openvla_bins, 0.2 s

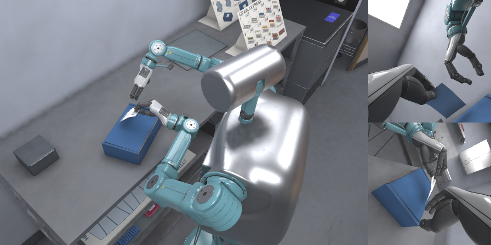R -206 -123 1340, -37 61 70, -33 62 -71, 25, tips 15 27 125, 21 66 125, 5 67 125. L -182 -51 1234, -87 4 49, 36 73 58, 0, tips 15 -41 124, 20 -52 126, 4 -53 125. Base. Camera 1040, 2 -68 -73

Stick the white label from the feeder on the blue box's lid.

128 128 128 128 128 128 65 128 128 128 128 128 128 128 128 128 128 128 128 128 128 128 0 128 128 128 128 128 128 128 128 128 128 128 128
